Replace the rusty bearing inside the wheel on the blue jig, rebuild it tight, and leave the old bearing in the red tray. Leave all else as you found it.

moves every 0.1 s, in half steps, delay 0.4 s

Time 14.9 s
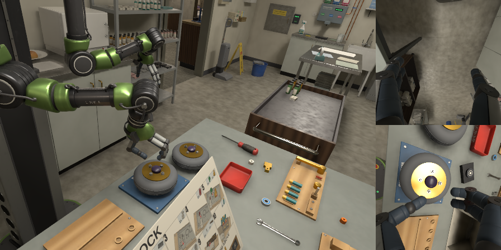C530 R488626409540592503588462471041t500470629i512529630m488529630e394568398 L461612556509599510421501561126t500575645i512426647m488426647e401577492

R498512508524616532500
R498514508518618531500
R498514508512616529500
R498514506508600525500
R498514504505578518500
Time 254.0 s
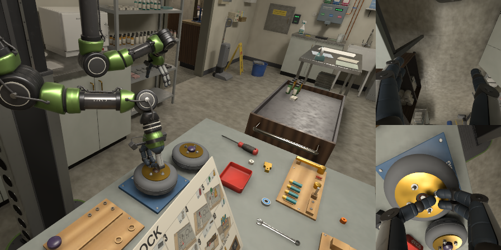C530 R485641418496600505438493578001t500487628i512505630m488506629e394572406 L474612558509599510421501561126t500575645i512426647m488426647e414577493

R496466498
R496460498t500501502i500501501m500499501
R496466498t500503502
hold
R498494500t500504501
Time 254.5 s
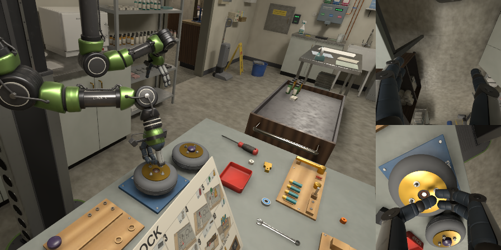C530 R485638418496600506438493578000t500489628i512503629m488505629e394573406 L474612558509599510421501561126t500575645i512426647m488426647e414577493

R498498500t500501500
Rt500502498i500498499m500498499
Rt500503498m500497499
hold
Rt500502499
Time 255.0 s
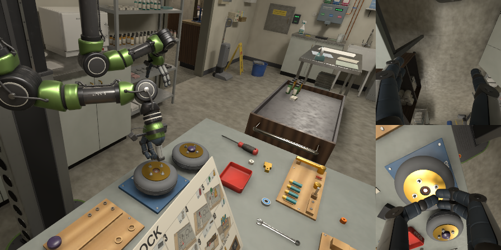C530 R485633418496600506438493578000t500492630i512504630m488504630e393573406 L474612558509599510421501561126t500575645i512426647m488426647e414577493

Rt500500499i500499500m500499500
hold
Rt500501500
Rt500501500
hold
R496500498i500500499m500501500
R496506498t500498500i500504500m500504500
R498512500t500493500i500510500m500510500
R498522500t500491501i500512501m500512501
R500528502
R500534500m500506500
R500534500t500498500
R498528500i500501500
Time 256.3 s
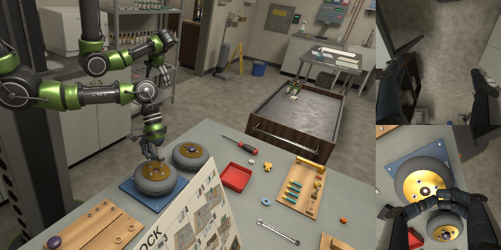C530 R485634418496600505438493578000t500491629i512506630m488506630e393573406 L474612558509599510421501561126t500575645i512426647m488426647e414577493

R496522500
R498514500
hold
R496508500
hold
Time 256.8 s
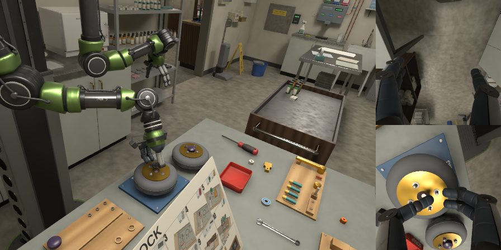C530 R486641418496600505438493578015t500483630i512515631m488516630e394572406 L474612558509599510421501561126t500575645i512426647m488426647e414577493

hold
Rt500499502i500498500m500499500
Rt500503502i500495500m500495501
R494504502i500495500
Rt500503502i500495500m500495500
Rt500498501i500494499m500494499
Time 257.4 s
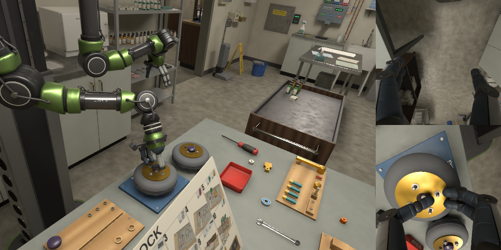C530 R486642418496600505438494578014t500484628i512516631m488516630e395572406 L474612558509599510421501561126t500575645i512426647m488426647e414577493

Rt500497501i500495500m500494500
Ri500499500m500495500
Rt500499501i500499499m500500499
Rt500502500i500498498m500500499
Rt500503499
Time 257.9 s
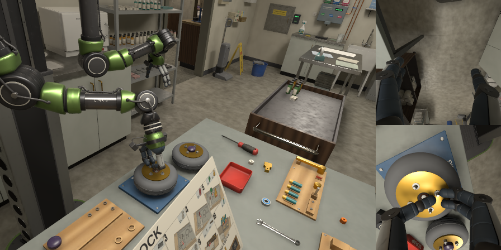C530 R486642418496600505438494578005t500487629i512510631m488510631e395572406 L474612558509599510421501561126t500575645i512426647m488426647e414577493

Ri500497498m500499499
hold
R496502500
hold
hold
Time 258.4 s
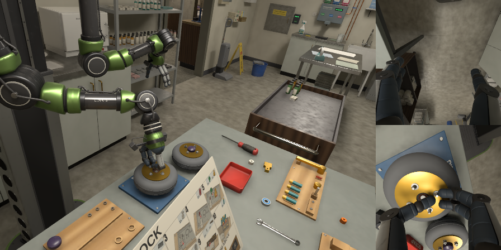C530 R486642419496600505438493578003t500487627i512508631m488507630e395572406 L474612558509599510421501561126t500575645i512426647m488426647e414577494

hold
R496500500
R496496500
R496494500
R498492498i500498499
R498490498t500501500
R498490498
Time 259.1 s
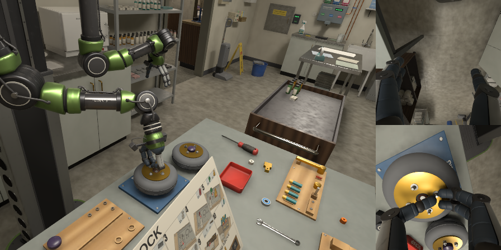C530 R486642419496600505438493578001t500488627i512508630m488506629e395572406 L474612558509599510421501561126t500575645i512426647m488426647e414577493

R498488498
R498486498
R498482500m500499500
R498476500
R496466500t500502499
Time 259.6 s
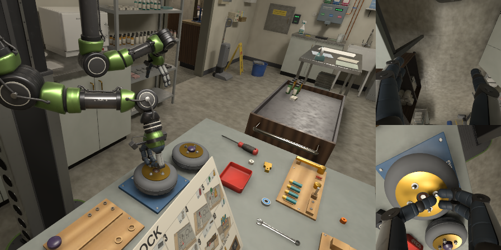C530 R486641419496600506438493578001t500488628i512508630m488506629e394572406 L474612558509599510421501561126t500575645i512426647m488426647e414577493

R496458500
R496466500
hold
hold
R498498498
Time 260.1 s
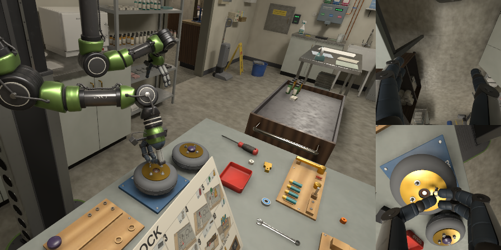C530 R486636419496600506438493578001t500488628i512508630m488505629e394572406 L474612558509599510421501561126t500575645i512426647m488426647e414577493

hold
hold
hold
R485498485500508500500i500498500
R470498468498518500500
R448500441496532500500
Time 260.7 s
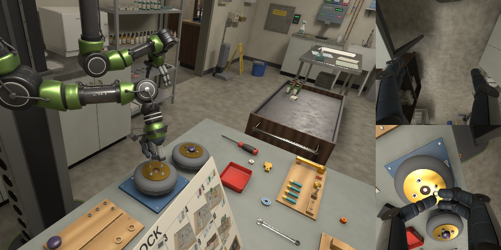C530 R486633418496600506438493578001t500488628i512508630m488505629e394573406 L474612558509599510421501561126t500575645i512426647m488426647e414577493

R431500420496542500500i500497499
R414502400496548500500
R403500388496550500500
R397502381496550500500
R395500379496550502500i500497498
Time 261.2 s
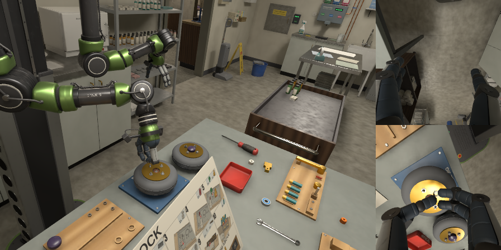C530 R480633412497600505448494585001t500489628i512508631m488505629e390574404 L474612558509599510421501561126t500575645i512426647m488426647e414577493

R397502379496550502500
R397504381496550502500
R405526390494550500500
R414552402494550500500
R440582434494550500500
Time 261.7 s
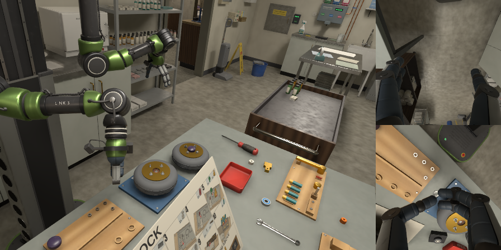C530 R460633388498600504482496598001t500489628i512508631m488505629e373577398 L474612558509599510421501561126t500575645i512426647m488426647e414577493

R468600466496548500500
R489594489496542500500
R496576498496532500500
R498550500498520498500
R498534500
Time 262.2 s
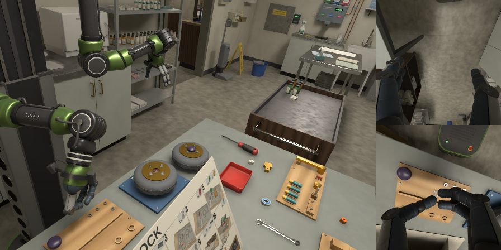C530 R443643368499600501519499598001t500489628i512508631m488505629e362577398 L474612558509599510421501561126t500575645i512426647m488426647e414577494

R498522500
R498514500
R498508500500500500500
hold
R498500500
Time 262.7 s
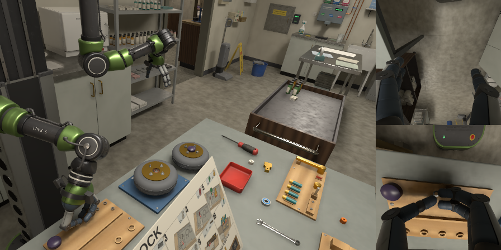C530 R442657367500600500537500593001t500489628i512508631m488505629e366577397 L474612558509599510421501561126t500575645i512426647m488426647e414577493

hold
hold
Rt500501500i500498499
Rt500501500i500499500
Rt500498500i500502500m500502500
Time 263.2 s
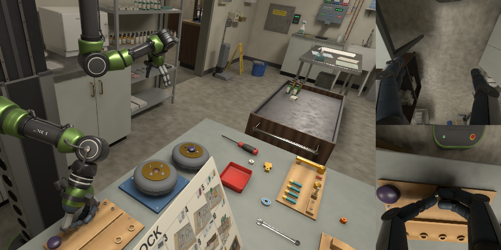C530 R442658367500600500537500593001t500489628i512508631m488505629e367577397 L474612558509599510421501561126t500575645i512426647m488426647e414577494

Rt500497500i500503500m500503500
Rt500495500i500505500m500505500
Rt500493501i500510500m500510501
Rt500496501m500509501
Ri500506500m500507501
Rt500499501m500504501
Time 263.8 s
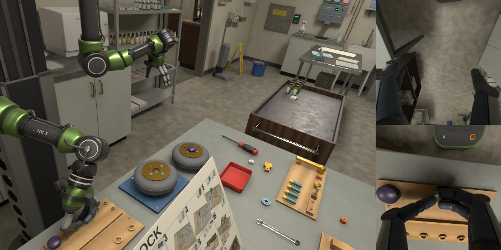C530 R442658367500600500537500593003t500487628i512509631m488507629e367577397 L474612558509599510421501561126t500575645i512426647m488426647e414577493

hold
Rt500498501
R498498500
hold
hold
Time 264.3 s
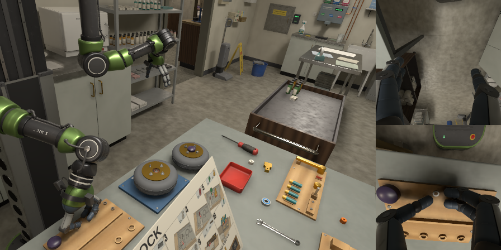C530 R442658367500600500537500593018t500482629i512518631m488517630e367577397 L474612558509599510421501561126t500575645i512426647m488426647e414577493

R498498500t500499501
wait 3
R496482500500490500500t500502499i500498499m500499499
R496460500500478500500t500504498i500497499m500497499
R498428500500460500500
R500404502500448500500t500503498i500498499
R507384510500440500500t500500501i500500501m500500501
R521380523500436500500i500500501
R549406549500436500500
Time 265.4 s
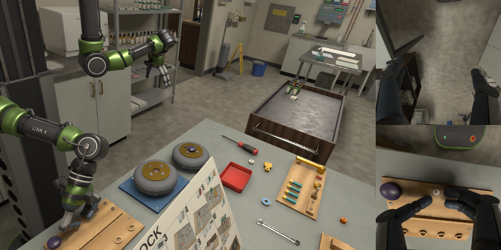C530 R442655367500600500533500594018t500482629i512517630m488517630e366578397 L474612558509599510421501561126t500575645i512426647m488426647e414577493

R576444575500436500500
R596476592500436500500
R604492599500436498500
R604498601502436498500
R602500602502436498500
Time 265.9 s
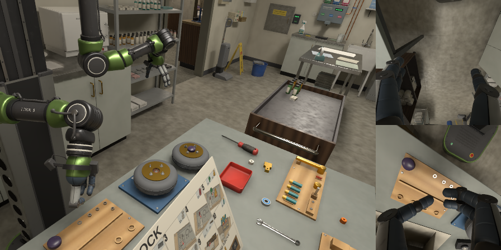C530 R446633371500600500491500600015t500483629i512516631m488516631e359577398 L474612558509599510421501561126t500575645i512426647m488426647e414577493

R602500602502436500500
R600500598502436498500
R587506586502438498500
R568512566502440498500
R541522543500448498500
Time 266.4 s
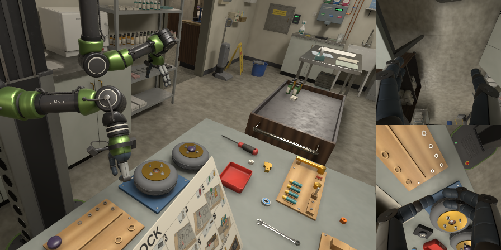C530 R468630391500600500446500584015t500483629i512516631m488516631e372577398 L474612558509599510421501561126t500575645i512426647m488426647e414577493

R521526521500458498500
R506522506
R500510500502488498500
hold
hold
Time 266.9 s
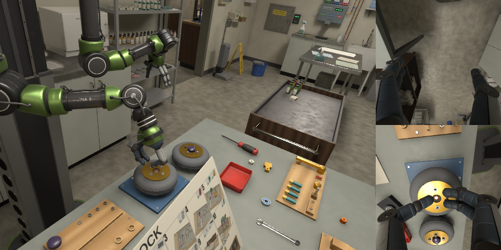C530 R485632408500600500415500552015t500483629i512516631m488516631e385575401 L474612558509599510421501561126t500575645i512426647m488426647e414577493

R498500500
hold
R498504500502500502500
R498512498502500506500
R498522498503500508500
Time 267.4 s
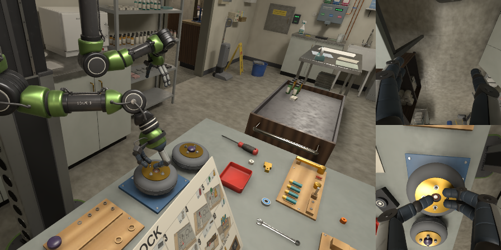C530 R486635409500600500409500542015t500483629i512516631m488516631e385575401 L474612558509599510421501561126t500575645i512426647m488426647e414577493

R500530498503500510500
R500530498503500508500
R500526498
R496520498502500502500
R496512500
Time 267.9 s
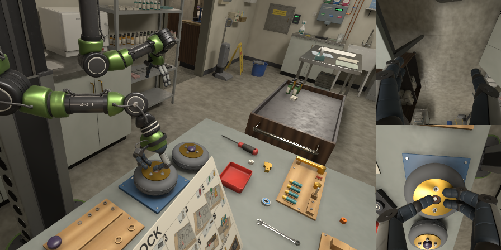C530 R486638409497600501409497542015t500483629i512516631m488516631e387575401 L474612558509599510421501561126t500575645i512426647m488426647e414577493

R496508500
Rt500499501
hold
Rt500498502
hold
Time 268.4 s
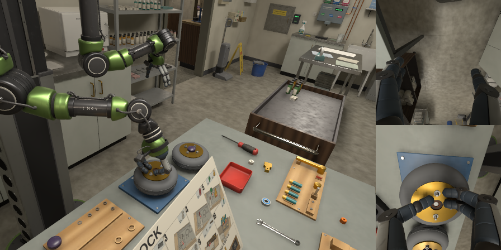C530 R487642409494600503409493542014t500484628i512516631m488516631e389574401 L474612558509599510421501561126t500575645i512426647m488426647e414577493

Rt500497503
Ri500495500m500496500
Rt500498502m500495500
Ri500494500m500495500
Ri500494500m500495500
Ri500494500m500495500
R492506502i500494500m500495500
Rt500499501i500498498m500499499
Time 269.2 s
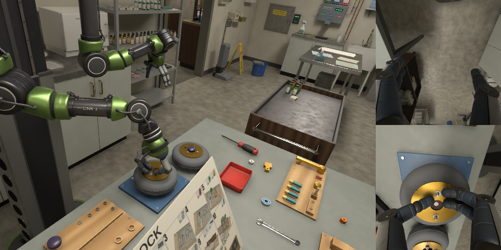C530 R487642409494600503409494542011t500484628i512513631m488513631e390574401 L474612558509599510421501561126t500575645i512426647m488426647e414577493

R494506500t500501500i500497498m500499499
Rt500503499i500497497m500499498
Rm500499499
hold
hold
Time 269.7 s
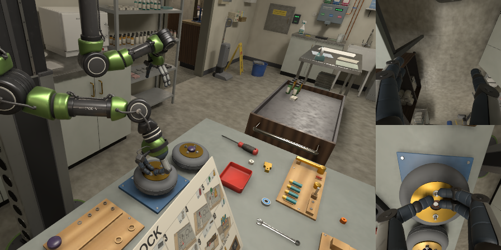C530 R487642409494600503409494542007t500483628i512508632m488507631e389574401 L474612558509599510421501561126t500575645i512426647m488426647e414577493

hold
R496500500
R496496500
R498494498
R498492498t500500501
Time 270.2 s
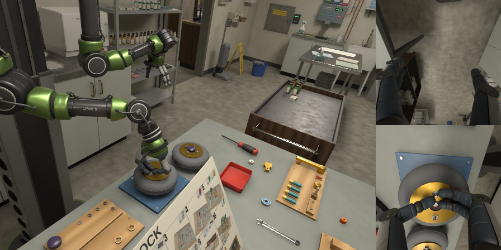C530 R487643409494600503409493542003t500487627i512507630m488506629e389574401 L474612558509599510421501561126t500575645i512426647m488426647e414577494

R500490498i500498499m500499500
R498490500t500501500
R498490500t500501500i500498500
R498486500m500499500
R498482500t500501500
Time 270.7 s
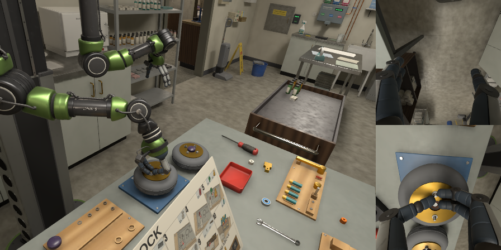C530 R487642409494600503409493542003t500486627i512507630m488506629e389574401 L474612558509599510421501561126t500575645i512426647m488426647e414578494

R496474500i500498499m500499500
R496466500t500501500m500499500
R496460498t500499502i500500501m500500501
R498470498t500502502m500499501
Rt500503502
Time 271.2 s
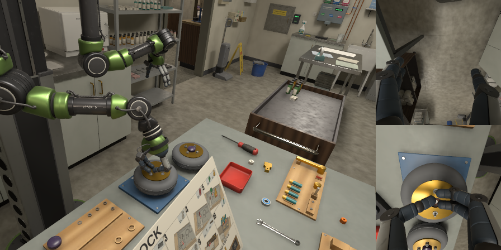C530 R487640409494600503409493542000t500487628i512504630m488505629e389574401 L474612558509599510421501561126t500575645i512426647m488426647e414577493

R498494500t500504501
Rt500505500
Rt500501499i500499500
Rt500502498i500498499m500498499
Rt500503498i500497499
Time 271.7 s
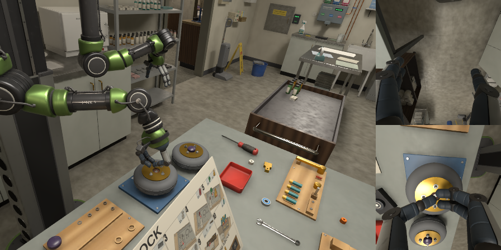C530 R487633409494600503409493542000t500489629i512504631m488504630e389574401 L474612558509599510421501561126t500575645i512426647m488426647e414577493

Rm500498499
Rt500502499i500498499
Rt500501500i500500499m500499500
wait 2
R498504498t500500499m500500499
R498510500t500497500i500504500m500504500
R498520500t500492501i500510501m500510501
R498528500t500491501i500512501m500512501
R498534500
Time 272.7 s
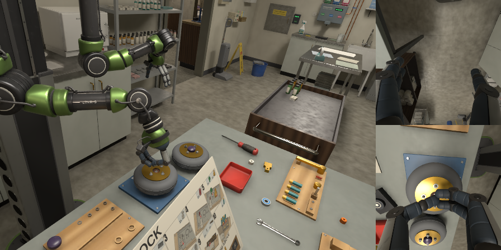C530 R487633409494600503409493542000t500493629i512503630m488503630e389574401 L474612558509599510421501561126t500575645i512426647m488426647e414577493

R498534500t500496500
R498528500
R498522500
R496516500
R496510500
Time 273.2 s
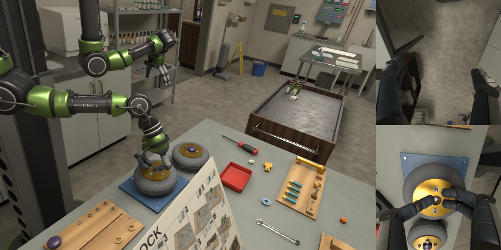C530 R487639409494600503409493542013t500484630i512514631m488514631e389574401 L474612558509599510421501561126t500575645i512426647m488426647e414577493

R496508500
hold
Rt500498502
hold
R494506500t500497503
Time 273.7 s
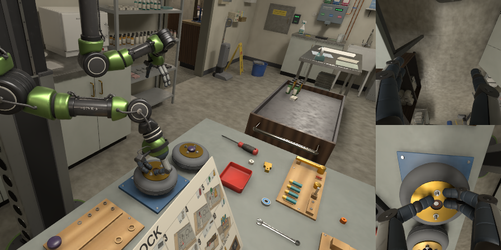C530 R487642409494600503409494542014t500484628i512516631m488516631e390574402 L474612558509599510421501561126t500575645i512426647m488426647e414577493

hold
Rt500502502i500495500m500495500
Rt500503502
R492506502i500495500m500495500
Rt500503502i500495500m500495500
Rt500498502i500495500m500495500
R492506500i500495500m500495500
Rt500499501i500499499m500499499
Rt500502499i500499498m500499498
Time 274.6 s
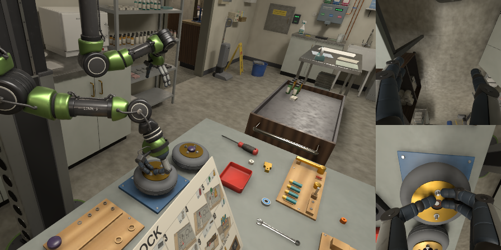C530 R488642409494600503409494542006t500488628i512511631m488511631e390574402 L474612558509599510421501561126t500575645i512426647m488426647e414577493

Rt500503499i500499498
Ri500498499
hold
hold
R494500500i500498499
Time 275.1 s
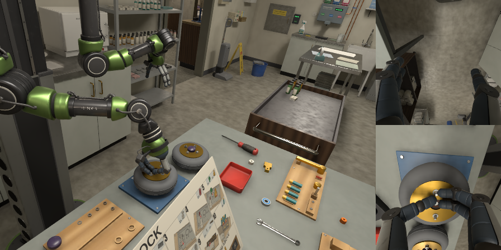C530 R487642410494600503409494542001t500489628i512508631m488507630e390574402 L474612558509599510421501561126t500575645i512426647m488426647e414577493

R494498498
R496496498
R498494498
R498492498t500500501m500500501
R498490498i500499500
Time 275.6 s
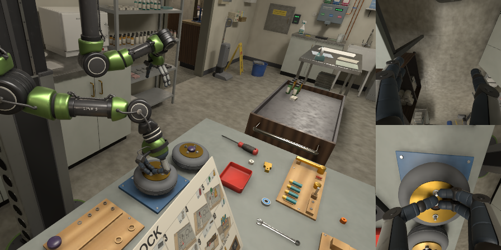C530 R487643410494600503409493542000t500491627i512508630m488506629e390574402 L474612558509599510421501561126t500575645i512426647m488426647e414577493

R498486498
R498484500i500499500
R498480500
R496476500t500501500i500499500m500499500
R498466500
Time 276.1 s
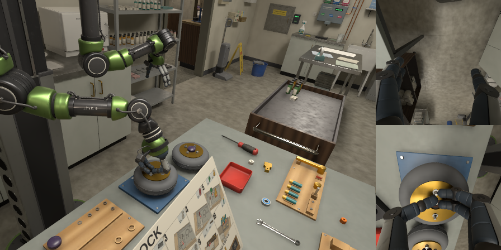C530 R487642409494600503409493542000t500491628i512507630m488506630e389574401 L474612558509599510421501561126t500575645i512426647m488426647e414577493

R496460500t500502499i500499499m500499499
R496466500i500498499m500498499
hold
Rt500501500
hold
